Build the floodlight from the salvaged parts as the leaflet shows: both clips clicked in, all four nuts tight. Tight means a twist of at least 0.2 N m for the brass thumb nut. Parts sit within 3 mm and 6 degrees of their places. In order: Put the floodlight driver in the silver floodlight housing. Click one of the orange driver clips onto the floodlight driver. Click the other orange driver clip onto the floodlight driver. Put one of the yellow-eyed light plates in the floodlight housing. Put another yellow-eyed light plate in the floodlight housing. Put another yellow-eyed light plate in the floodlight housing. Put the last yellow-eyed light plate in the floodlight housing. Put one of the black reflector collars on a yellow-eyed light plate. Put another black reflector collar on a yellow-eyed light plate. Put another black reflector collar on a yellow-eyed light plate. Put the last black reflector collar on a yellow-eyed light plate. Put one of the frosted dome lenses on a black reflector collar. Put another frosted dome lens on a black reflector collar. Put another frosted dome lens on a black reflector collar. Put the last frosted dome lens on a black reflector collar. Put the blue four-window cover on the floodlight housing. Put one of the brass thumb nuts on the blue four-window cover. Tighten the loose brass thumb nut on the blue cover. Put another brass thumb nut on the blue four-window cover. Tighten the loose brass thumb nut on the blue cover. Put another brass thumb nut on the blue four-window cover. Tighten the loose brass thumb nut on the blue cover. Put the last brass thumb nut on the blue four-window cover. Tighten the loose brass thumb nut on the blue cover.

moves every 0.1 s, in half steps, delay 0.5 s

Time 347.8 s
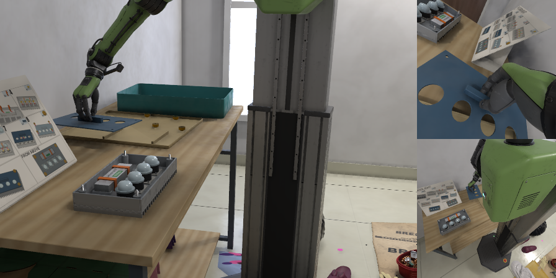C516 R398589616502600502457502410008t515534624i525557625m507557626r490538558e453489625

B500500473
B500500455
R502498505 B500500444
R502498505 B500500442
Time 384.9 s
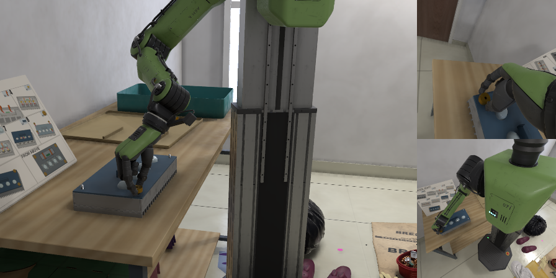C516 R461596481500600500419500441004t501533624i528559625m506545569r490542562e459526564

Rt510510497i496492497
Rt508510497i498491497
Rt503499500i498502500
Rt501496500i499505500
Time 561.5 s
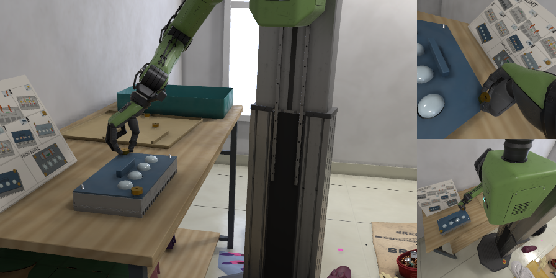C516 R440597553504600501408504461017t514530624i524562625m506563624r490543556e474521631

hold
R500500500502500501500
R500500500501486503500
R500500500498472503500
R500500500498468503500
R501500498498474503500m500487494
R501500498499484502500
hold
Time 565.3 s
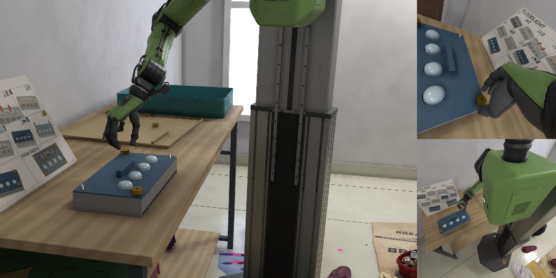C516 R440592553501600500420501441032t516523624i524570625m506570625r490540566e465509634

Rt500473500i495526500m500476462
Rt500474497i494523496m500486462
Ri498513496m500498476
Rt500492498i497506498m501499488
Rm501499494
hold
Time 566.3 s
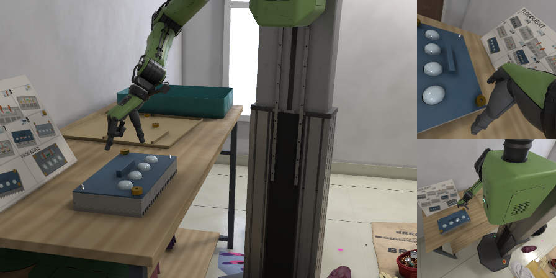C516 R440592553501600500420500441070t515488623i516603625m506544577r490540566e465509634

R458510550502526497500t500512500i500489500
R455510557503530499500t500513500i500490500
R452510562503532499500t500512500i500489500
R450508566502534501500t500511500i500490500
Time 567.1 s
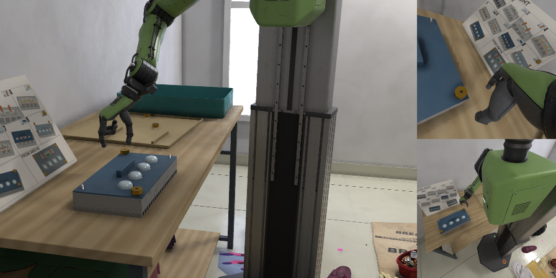C516 R429595566503600502408504462034t515513624i515580626m507544575r490540566e457498633

R474500547501520503500t500502500i500500499r499500500
R476500539501518503500i500501500r500500501
R481500531501514503500r500500501
R486500524499510502500
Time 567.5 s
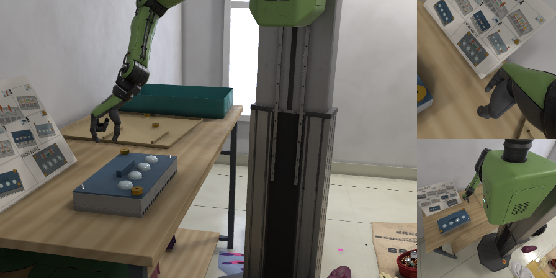C516 R419596580503600501401503485022t515521624i515572626m507544575r490540566e452491631

R491498516499508502500
R496498507
hold
R502500501
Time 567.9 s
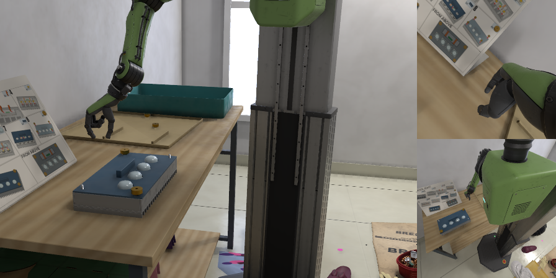C516 R413597589501600500400501499020t515522624i515571625m507544574r490540566e449488630

hold
hold
B500500499
B500500493
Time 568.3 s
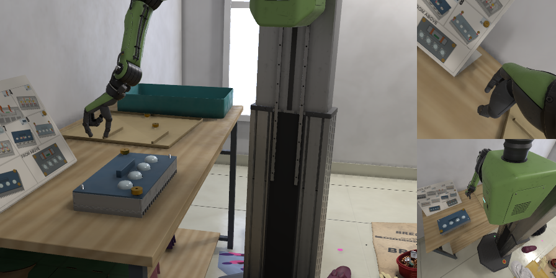C516 R411596592500600500400500504020t515522624i515571625m507544574r490540566e449487630

B500500481
B500500467
R501500503500500500500 B500500455
B500500444
R501500503 B500500436
B500500430
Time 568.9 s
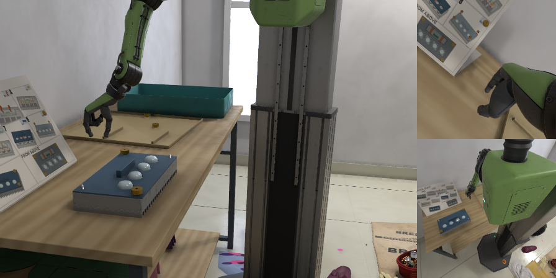C516 R411597594500600500400500505020t515522624i515571625m507544574r490540566e450487632

B500500426
B500500424
B500500426
B500500430
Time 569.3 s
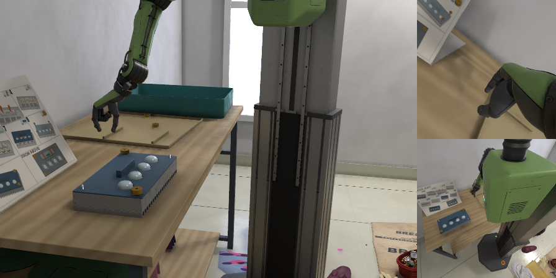C516 R416597615500600500402500520020t515522624i515571625m507544574r490540566e461487649

B500500436
B500500444
B500500455
B500500467
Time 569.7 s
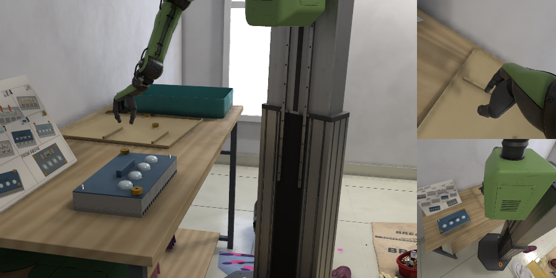C516 R429597646500600500409500541020t515522624i515571625m507544574r490540566e480486668

B500500480
R499498497
R497498496
hold
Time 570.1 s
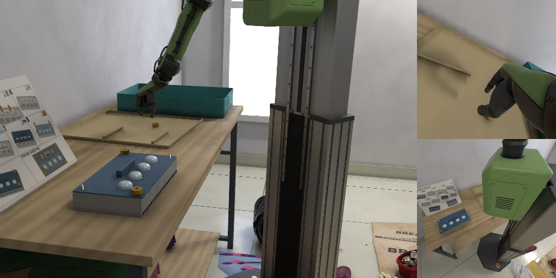C516 R444597668500600500418500557020t515522624i515571625m507544574r490540566e497487680

hold
hold
R500518500
R498536499502498501500
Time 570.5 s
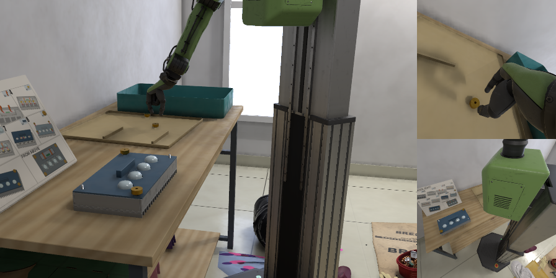C516 R449596674500600500421500561020t515522624i515571625m507544574r490540566e501486683

R498542499
R498536499
R497528498
R497520498
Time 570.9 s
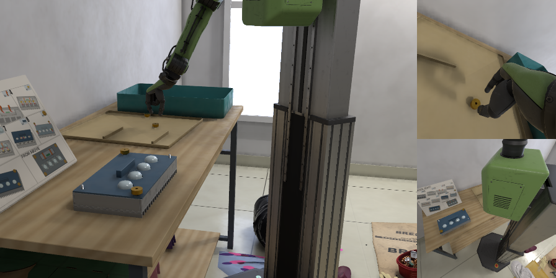C516 R448597674500600500420500560020t515522624i515571625m507544574r490540566e504489683

R498516499
R500510500
R500504500500502500500
hold
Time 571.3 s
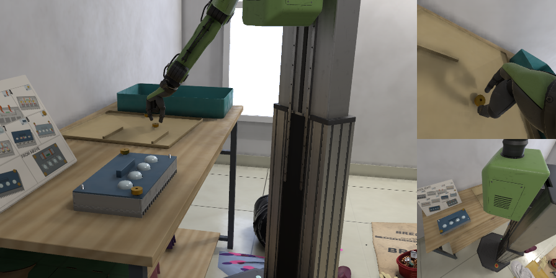C516 R449605674500600501420500560020t515522624i515571625m507544574r490540566e513502679

hold
hold
Rt500506500i500495500
R500500500
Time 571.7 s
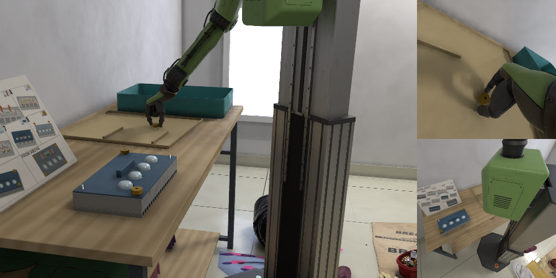C516 R448608674500600500420500560020t515522624i515571625m507544574r490540566e515506678

Rt500506500i500495500
Rt500505500i500495500
Rt500502499i500497499
Rt501506498i501493498m500500498r500500498
Rt501508497i501491497m500500497r500500497
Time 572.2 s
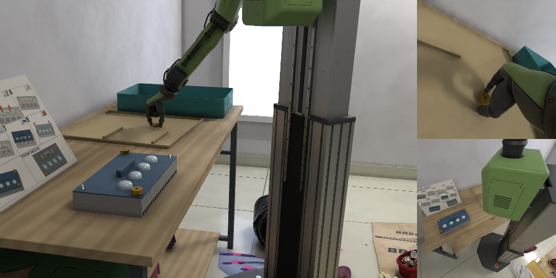C516 R448608673500600500420500561016t515525625i515569625m507544574r490540566e515506678

Ri501492498m500500497r500500497
R500490500t501509498m500500497r500500497
R500474500t500508498m500500497r500500497
R497460496501500503500m500500497r500500497
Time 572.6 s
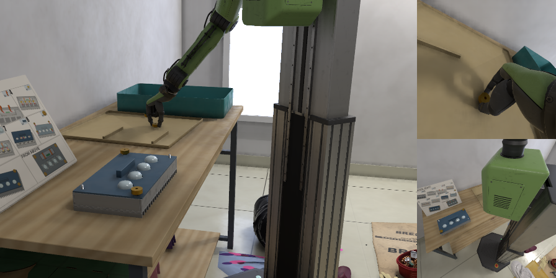C516 R448608673500600501420500561012t515527624i515566625m507544573r490540566e515506678

R492452489
R480452475506504506500m500500497r500501497
R461458455509508509500
R450468442508514514500m500500497r500501497
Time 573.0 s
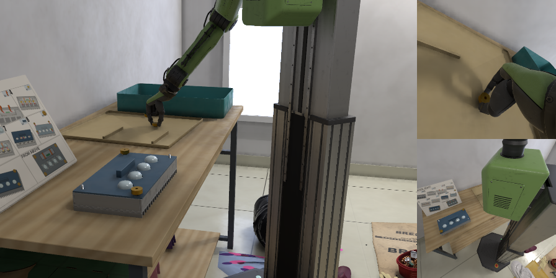C516 R448606674500600501420499561011t515528624i515566625m507544569r490540562e513503679

R448476437506518510500
R445482435502520508500m500501498r500501498
R441480438503522504500
R442478440500522500500
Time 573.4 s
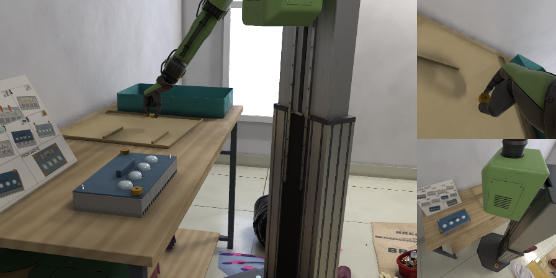C516 R443596668495600504422494563012t515528624i515566625m507544566r490541558e507496681

R446476445499520497500
R451476452497518496500
R457476458497516496500
R465478464496514495500
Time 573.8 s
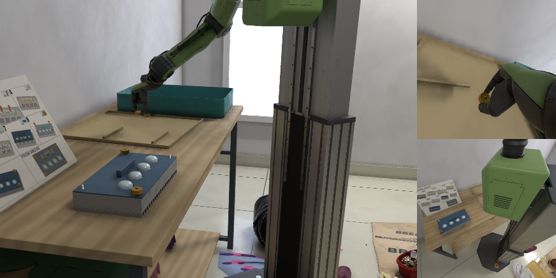C516 R431592655490599508433487573012t515528624i515566625m507545563r490542556e508515671

R471480470497512496500
R477484476497510496500
R481486480497506496500
R488490489498504499500
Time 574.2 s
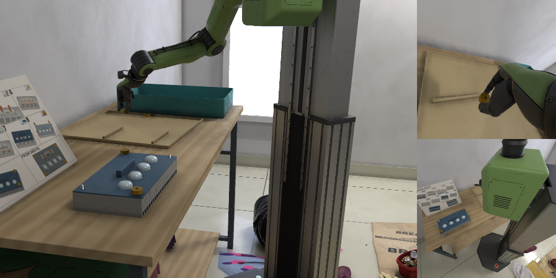C516 R421587644494600508444490582012t515528624i515566625m507545563r490542556e501528658

R494494494
R498498499
R500500500500500500500
hold
